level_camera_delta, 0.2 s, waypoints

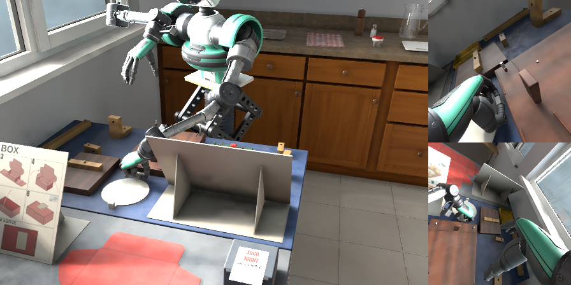R -259 483 1443, 0 100 0, -71 0 -70, 96, tips 15 -12 123, 21 106 124, 4 106 125, -13 107 122, -28 104 102. L -272 788 1237, 3 99 13, 96 0 -28, 7, tips 18 -31 106, 18 -62 108, 6 -44 69, -10 -40 61, -21 -40 55. Base. Camera 1542, 0 46 89, 100 0 0

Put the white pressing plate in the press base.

R500500500 L499500500500499500493t500496498i501508497m500500498r500500498l500500499 B500500500
